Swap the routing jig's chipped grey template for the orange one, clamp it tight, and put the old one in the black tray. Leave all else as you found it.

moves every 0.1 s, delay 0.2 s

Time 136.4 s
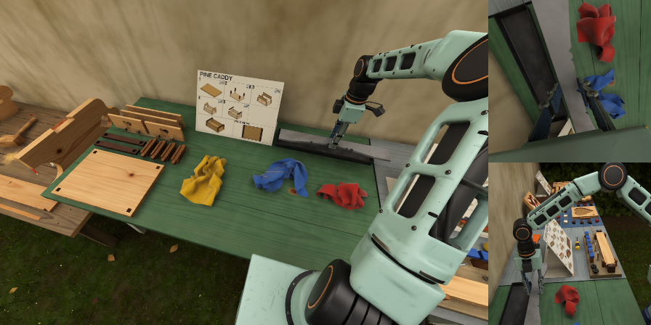C553 R592635387500600499473499404040e581529306

R515516544
R511525535
R508532524
R505534515
R503533508
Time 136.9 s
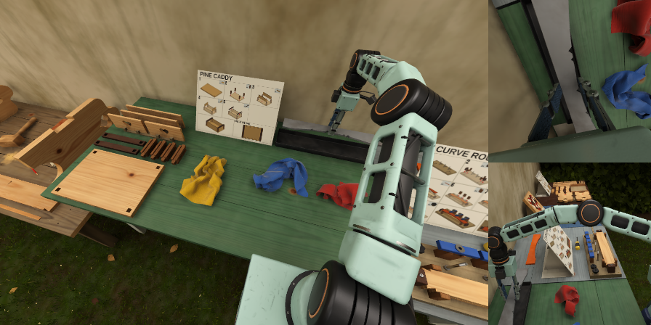C553 R600646411500600499474499404040e579562328

R502531503
R500526501
R500519500
R500509500
hold
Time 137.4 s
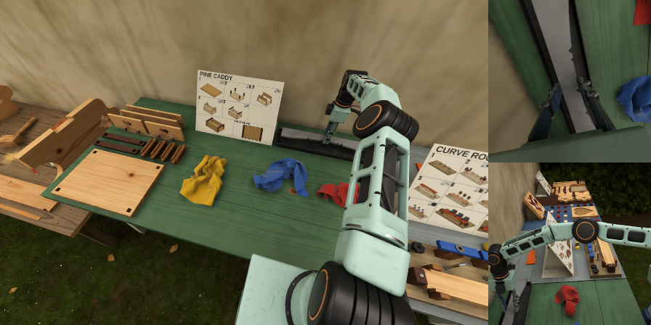C553 R600661414501600500474500404040e578572330

hold
hold
hold
R500504501
R500510502
R500513501
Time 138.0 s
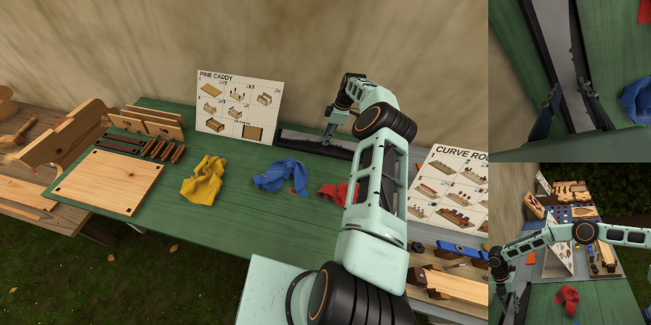C553 R601662414501600501474501404040e578574331

R501512500
R501511500
R500512500
R500509500
R500506500
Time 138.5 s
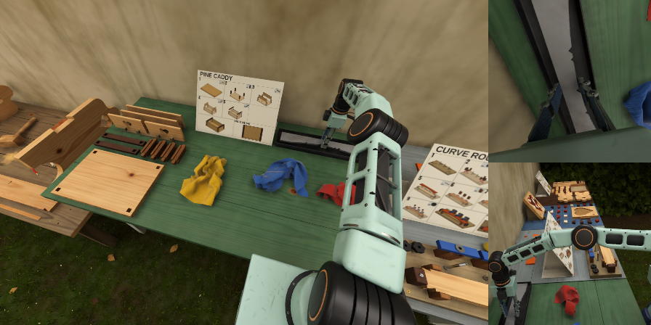C553 R601669414501600500474501404040e578578332

R500505499
R500504499
R501501500
hold
hold
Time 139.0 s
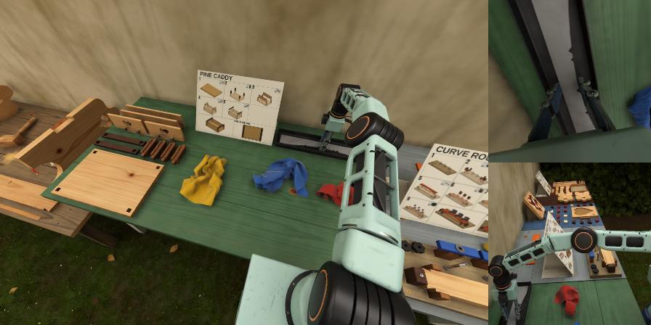C553 R601673414501600500474501404040e578581332

hold
R500500500
R500502500
R500503500
R499505499
R500499500
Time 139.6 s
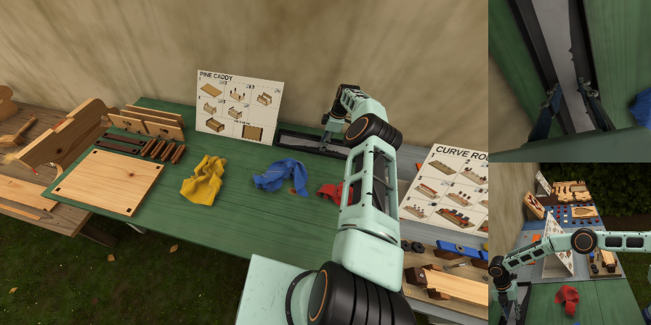C553 R601673415501600501474501404040e577582332

hold
hold
hold
hold
hold
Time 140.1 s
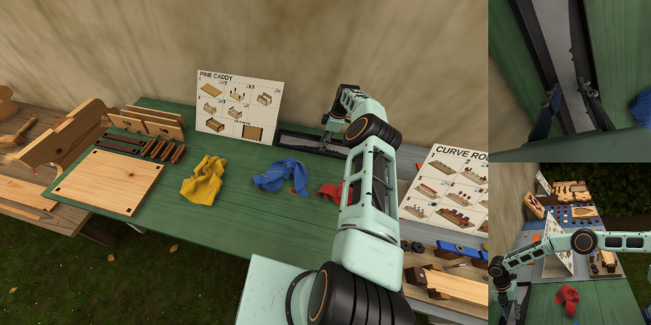C553 R601673415501600500474501404040e577582332

R499500499500500500510
R499500499500500500507
hold
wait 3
R500494500500500500507
R500487500
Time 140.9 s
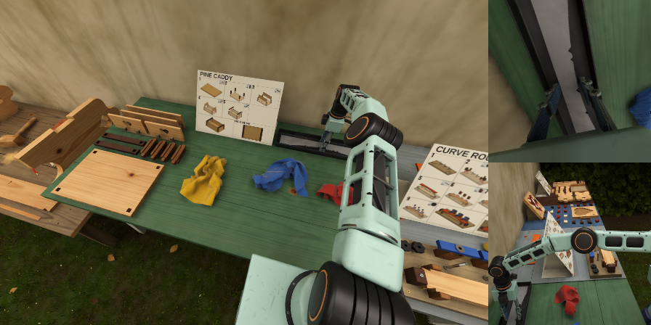C553 R601673414501600500474501404047e577581332

R500478500
R500471500
R500457500
R500448500
R500442500
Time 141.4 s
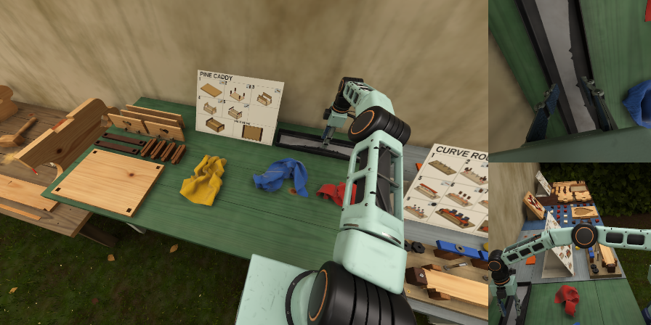C553 R601664414501600501474501404054e578575331

R500441500
R500440500501500500500
R499440499503500499500
R499439498504500499500
R498441497503500499500
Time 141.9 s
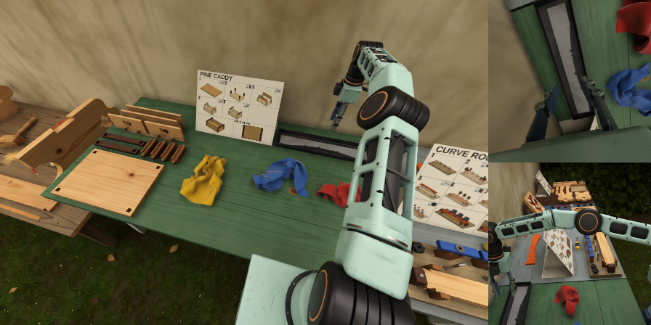C553 R601630414502600503474503404054e575556327

R491446493
R482453486498500501500
R475466477495501502500e495473485
R471479474495501502500e497468480
R475490477
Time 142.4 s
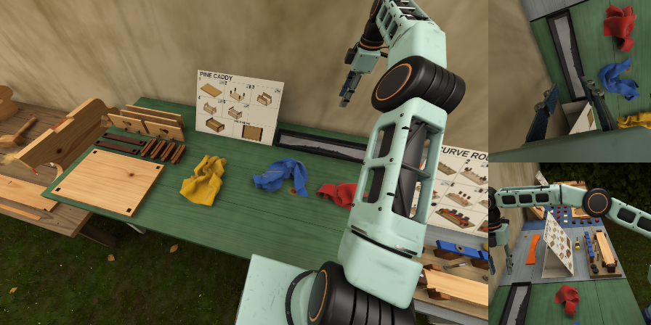C553 R597603411503600506473506404054e572545323

R482497484498501501500
R491500492
R498501498
hold
hold
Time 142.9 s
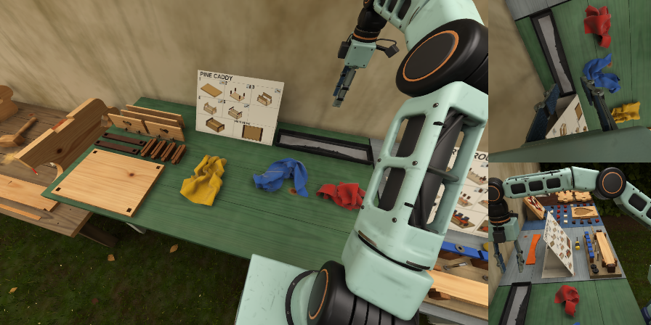C553 R585597401501600501472501404054e571531314

hold
B498497500
B494492500
B490487500
B487482500
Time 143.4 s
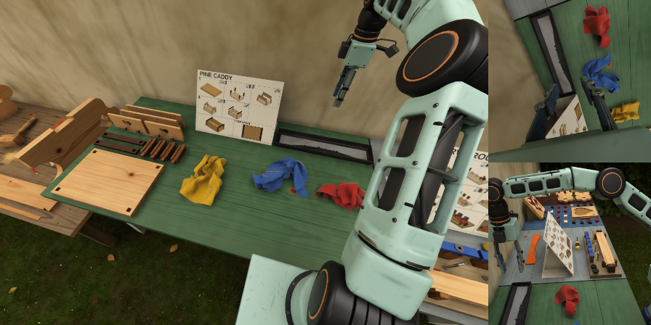C553 R585597400501600500472500404054e571531314

B484477501
B481473501
B478470501
B476468501
B474466501
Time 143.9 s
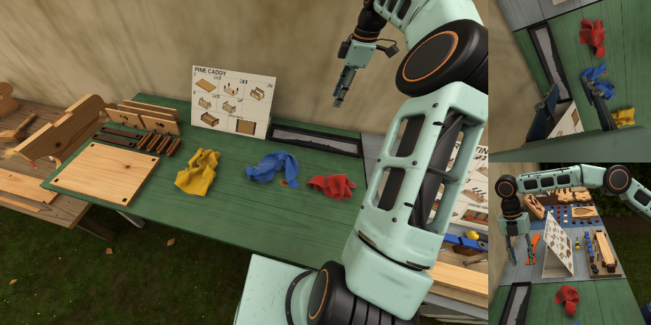C553 R585597400501600500472500404054e569531316

B474465500
B474464500
B474464501
B475466501
B477469501
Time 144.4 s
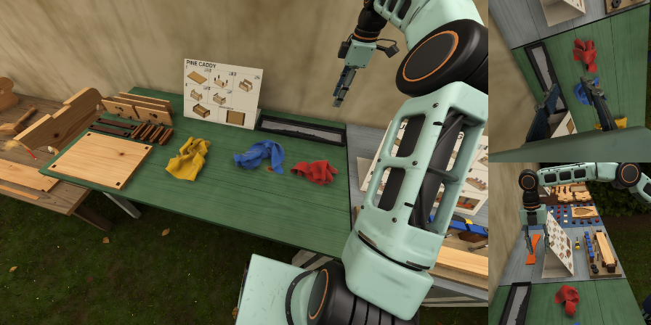C553 R585597400501600500472501404054e569531316

B479471501
B482474501
B485479500
B488484500
B492489500
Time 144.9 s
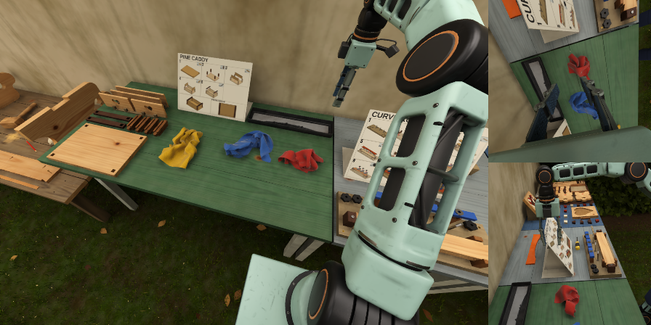C553 R585597401500600501472501404054e570531314

B496494500
hold
B501498500
B502495500
B502492500
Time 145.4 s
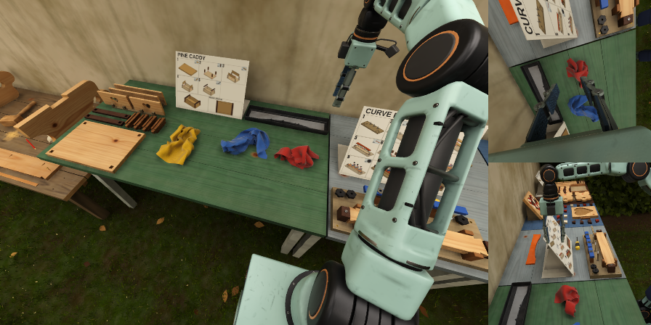C553 R585597401501600501472501404054e571531314

B503489500
B504486500
B505483500
B506481500
B507478500
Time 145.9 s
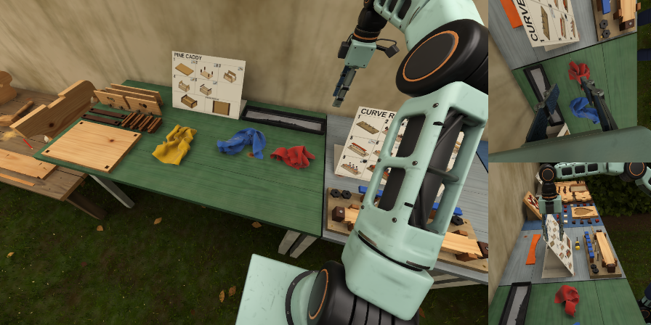C553 R585597401501600500472501404054e571531314

B508476500
B509474500
B509473500
B509471500
B510468500
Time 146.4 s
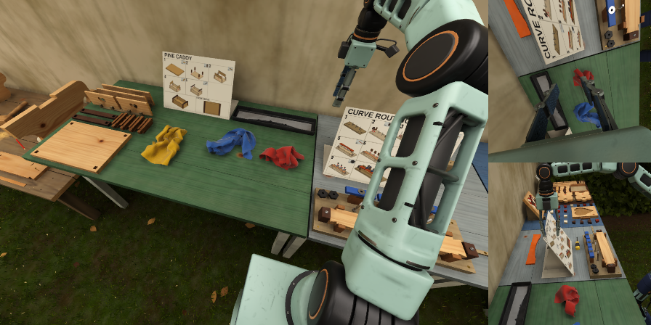C553 R585597401501600500472501404054e569531314

B511466500
B511465500
B511464500
B512463501
B512463501
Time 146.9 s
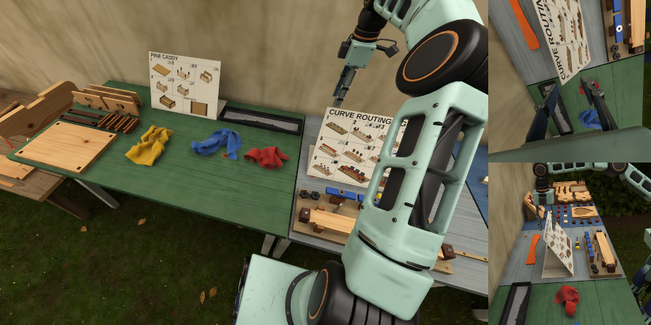C553 R585597401501600500472501404054e571531314

B513462500
B513461500
B513461500
B512461500
B512461500
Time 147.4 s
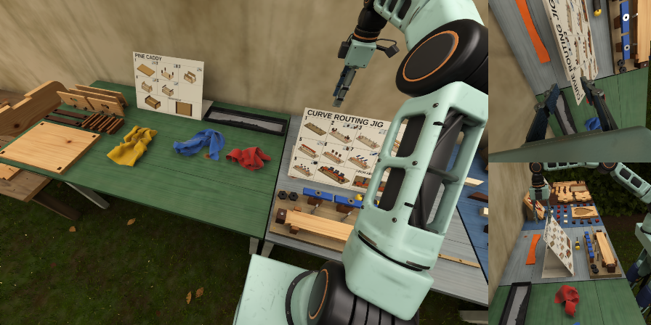C553 R585597401501600500472501404054e568531314

B512461500
B513461500
B512463500
B512464500
B511465500
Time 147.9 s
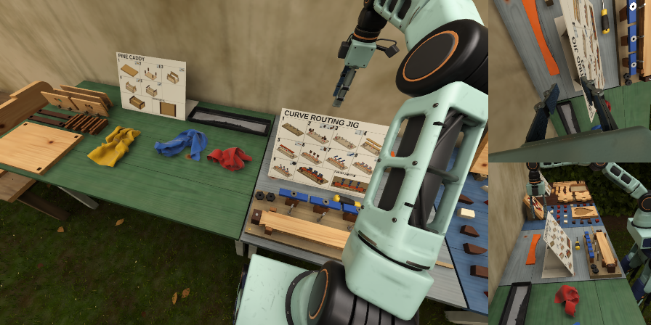C553 R585597401501600500472501404054e571531314

B511465500
B511467500
B510469500
B509471500
B509473500
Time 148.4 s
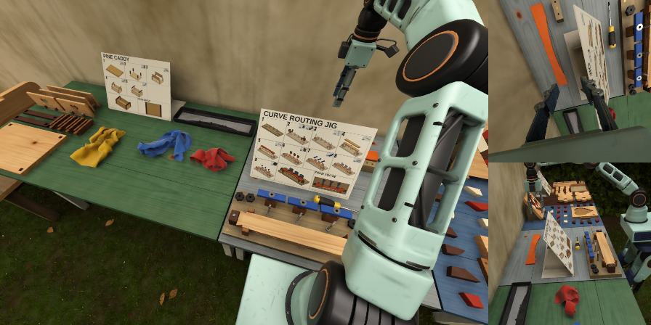C553 R585597401501600500472501404054e569531314

B508475500
B507477500
B507479500
B506482500
B505485500
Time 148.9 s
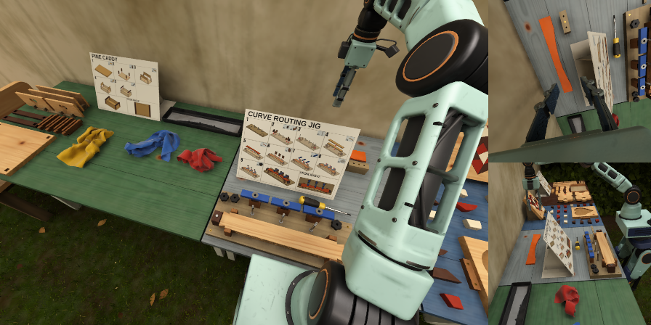C553 R585597401501600500472501404054e570531314

B504488500
B503490500
B502492500
B501495500
hold
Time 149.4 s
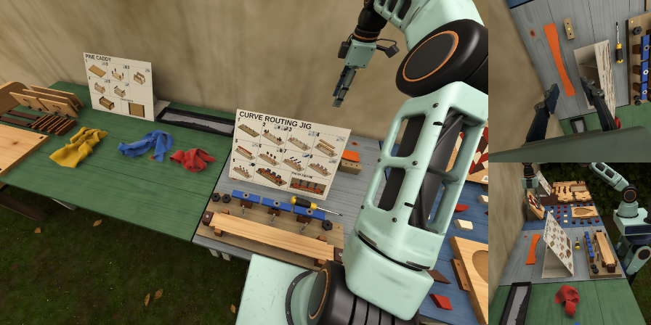C553 R585597401501600500472501404054e571531314

hold
hold
hold
hold
R502501507
R505502515
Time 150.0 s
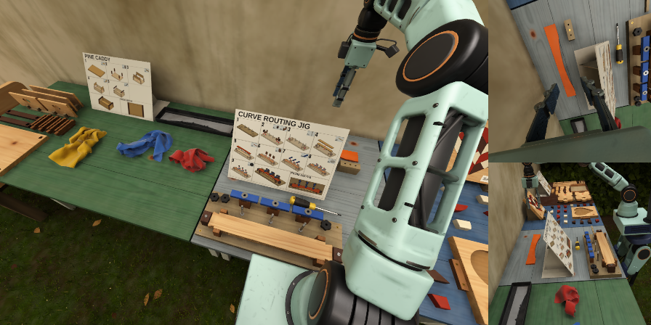C553 R585597401501600500472501404054e571531314

R508510523501499499500
R510518527502499499500
R507526522
R505533514
R502533506
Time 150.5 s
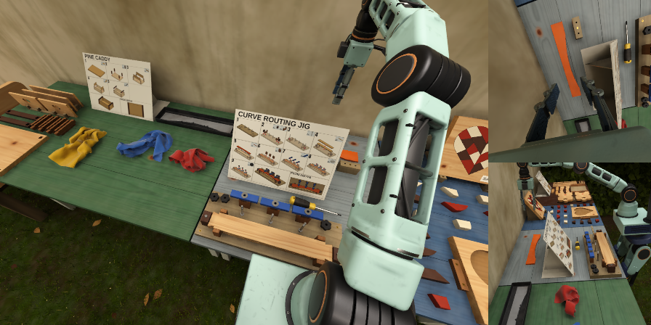C553 R589600410501600502473502404054e570544324

R501531501499500500500
R500531500
R500532501
R500530500
R500530500
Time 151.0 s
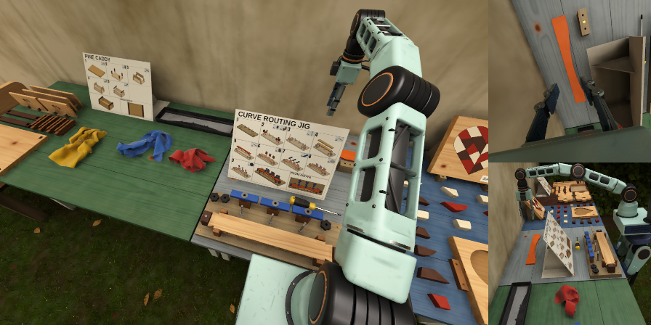C553 R590620413501600500473501404054e571552327

R500532500
R501532500
R501531500
R500531500e506511502
R500531500
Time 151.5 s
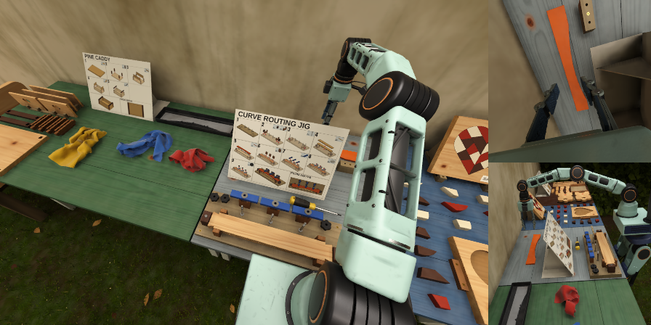C553 R590636413501600501473501404054e573555328

R500531500
R499531500
R499530500
R500526500
R500519500
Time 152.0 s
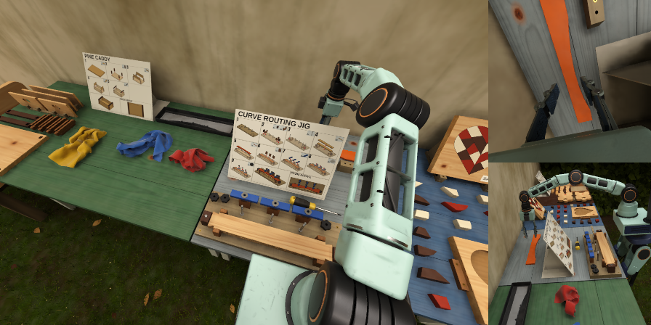C553 R590653414501600501473501404054e575561330

R500510500
hold
hold
R499506501
R499513501
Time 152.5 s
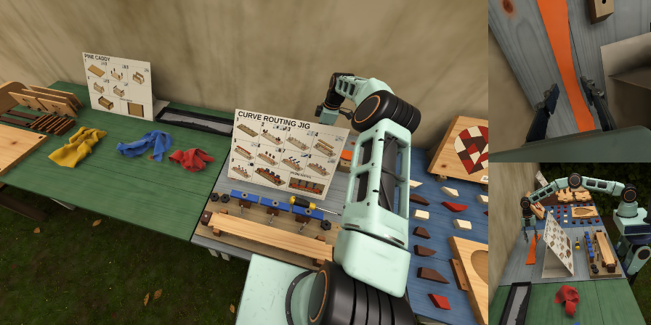C553 R590662414501600501473501404054e575566331

R498518501
R498518502
R499516501
R500513500500499500500
R500510500
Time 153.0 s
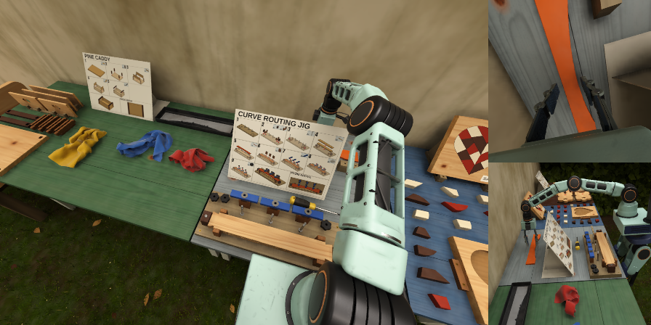C553 R589668414501600501473501404054e574570332

R500509500
R500505500
hold
hold
hold
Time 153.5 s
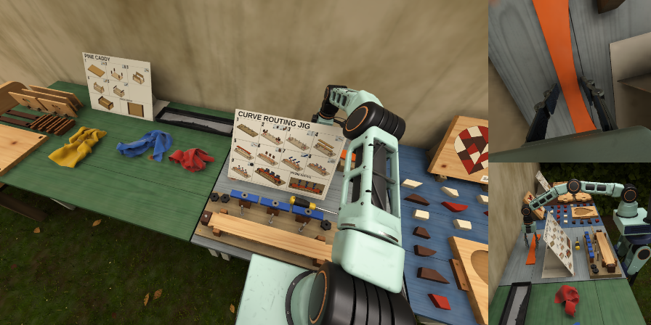C553 R589674414501600500474501404054e574574333

R500500500500500500466
hold
hold
hold
hold
hold
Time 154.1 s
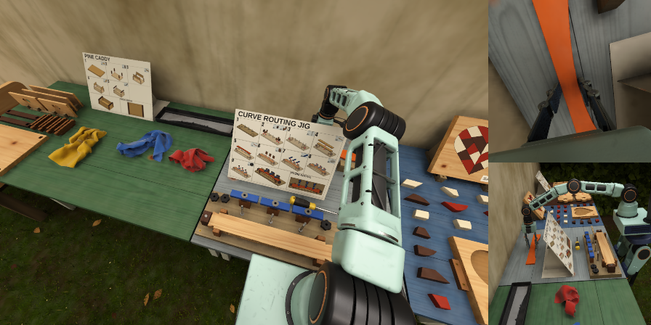C553 R589674414501600501474501404040e574574333

hold
hold
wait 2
R500490501
R500479501
R500463500
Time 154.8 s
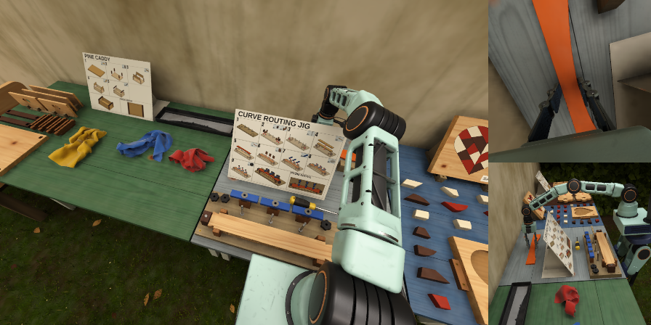C553 R589674414501600501474501404040e574574333

R500453499
R501445500e501473492
R500443499e501476492
R500443500
R499442500
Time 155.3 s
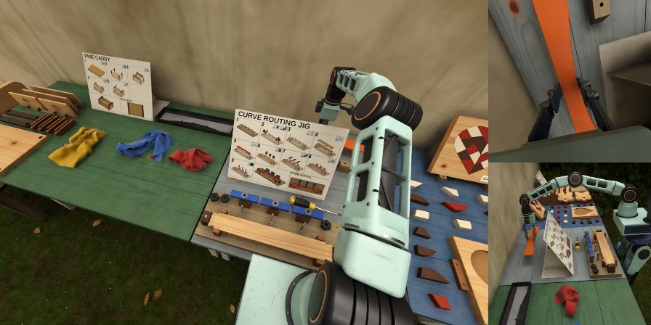C553 R589651414501600501474501404040e574559329

R499442500
R500442500
R500443497500500500500
R500445493
R500451482
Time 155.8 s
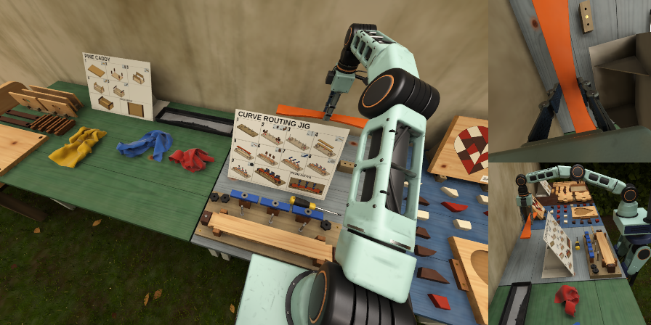C553 R589619414501600501473501404040e570551327

R499460472
R499473462
R499484455e509450454
R499492449
R499496445
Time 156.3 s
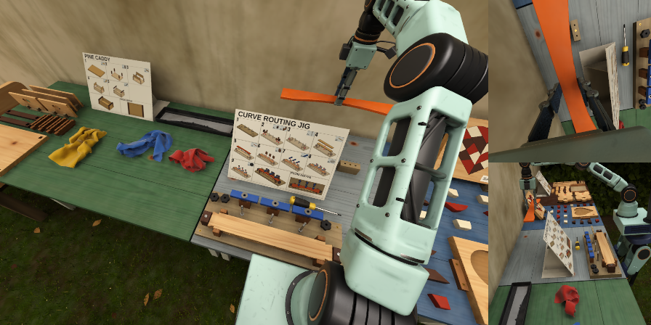C553 R589599402501600501473502404040e571533315

R498499443
R499499442
R499499442
R499499442
R499499446
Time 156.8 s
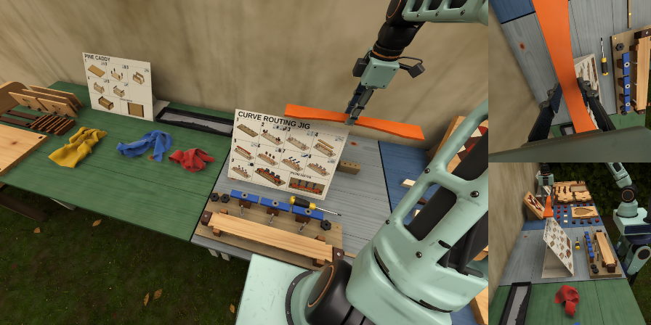C553 R588597369501600502473502404040e566507282

R499499452
R499499463
R500499475
R500499487
hold
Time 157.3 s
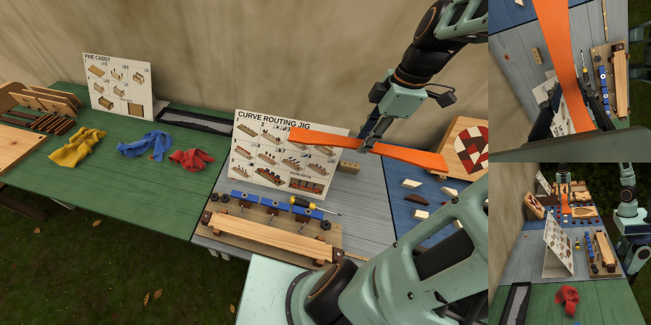C553 R588597345501600502473502404040e556500267

hold
hold
R500499500 B498502500
B494506500
B488511500
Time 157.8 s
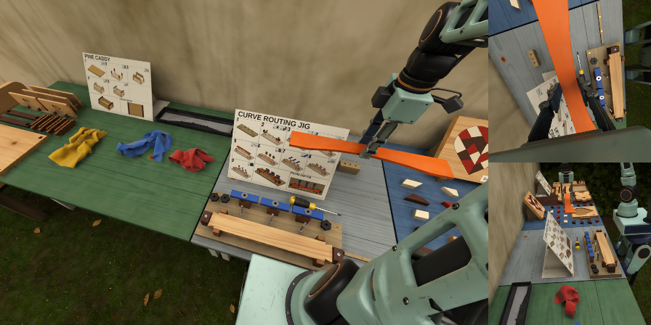C553 R587597341501600501473501404040e554499264

B483517500
B478522500
B473525500
B469529500
B467532500
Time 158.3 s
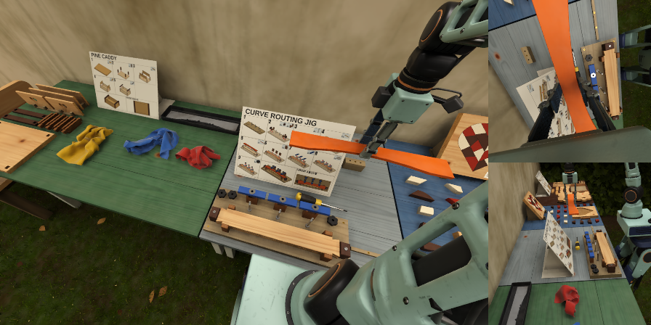C553 R587598341501600501473501404040e552499263

B465534500
B463535500
B462535501
B463535501
B464535500
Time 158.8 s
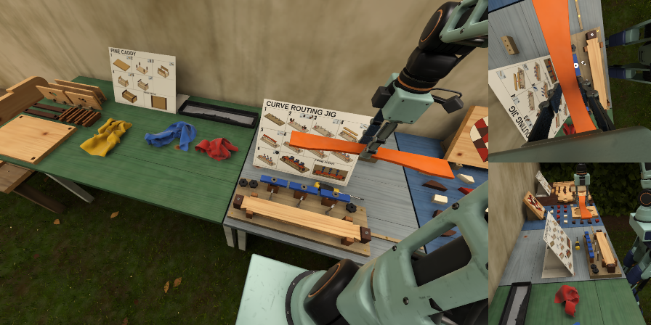C553 R587597341501600501473501404040e554499265

B467532500
B469530500
B472526500
B477522500
B482517500
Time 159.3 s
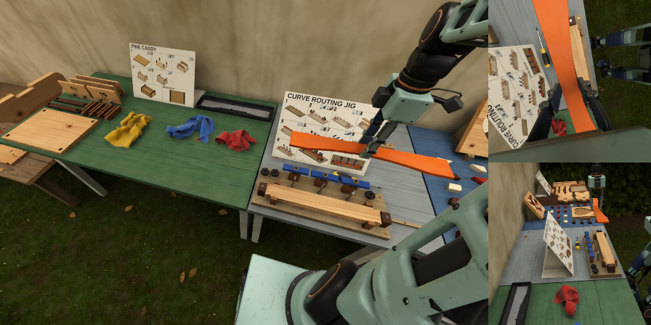C553 R587597341501600501473501404040e552499264

B487513500
B492508500
hold
hold
R500506501
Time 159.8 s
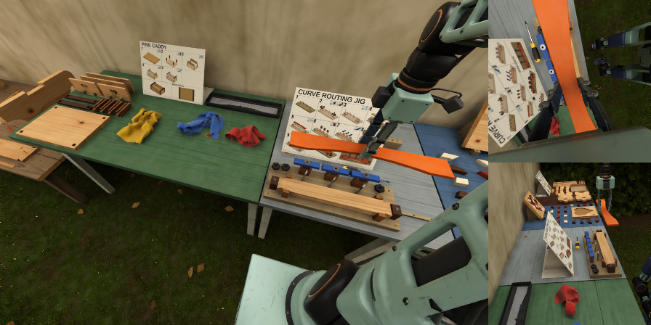C553 R588597341501600501473501404040e554499265

R499513501499501500500
R499526500
R500537500
R500543500
R500545500501500500500
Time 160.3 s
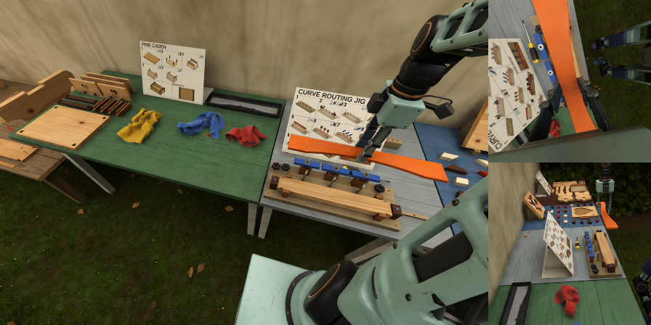C553 R587606341501600500472500404040e558501269

R500547500
R500546500
R499546500
R499545500e521515522
R500540500
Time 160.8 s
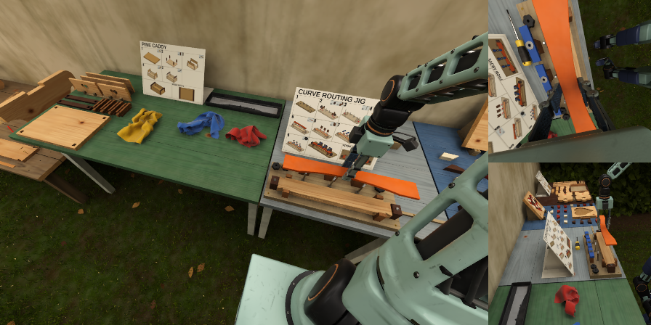C553 R588630342501600500473500404040e565505277

R500532499
R500524499
R500517500
R500513500
R499511500
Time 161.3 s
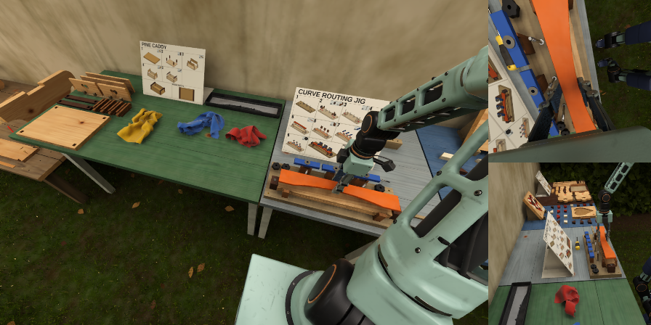C553 R588651342501600500473501404040e575513289

R500506499
hold
hold
R499499500
hold
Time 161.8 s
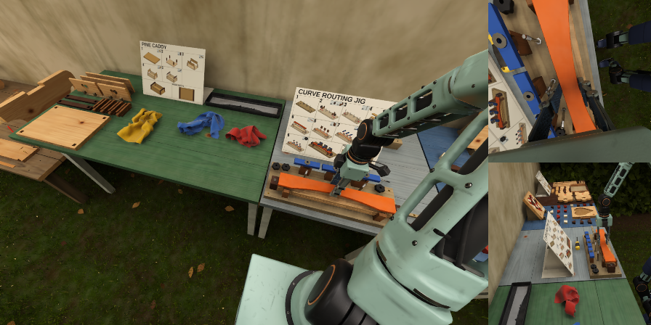C553 R588655342501600501473501404040e575515291

R500501500
R501502500500499500500
R501503500
R500504500
R500504500
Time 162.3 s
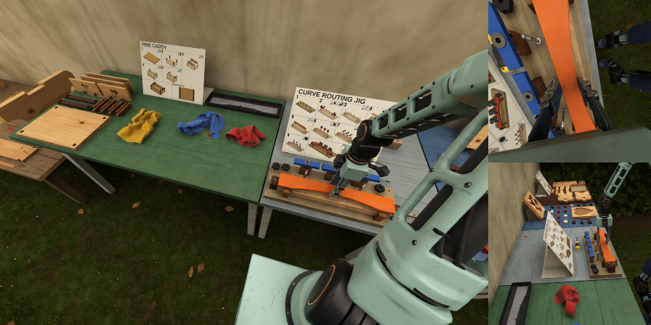C553 R588656342501600501474501404040e576515292

R500504500
R500504500
R500504500
R500503500
hold
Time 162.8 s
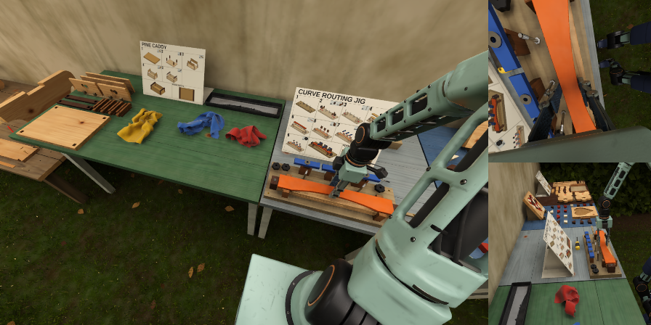C553 R588659342501600501473501404040e576517294

R500499500
hold
hold
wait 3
R499500500500500500510
R499500500500500500507
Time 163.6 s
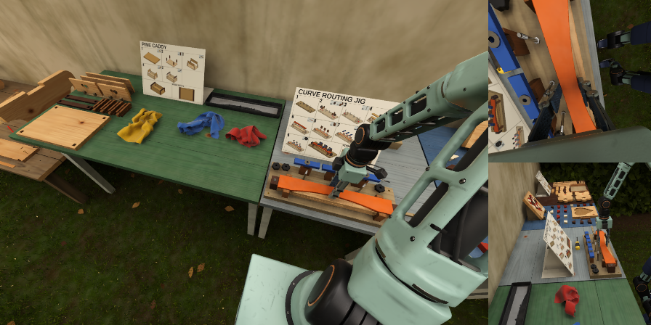C553 R588659342501600501473501404040e576517293

hold
hold
hold
hold
R500495499
R500489499
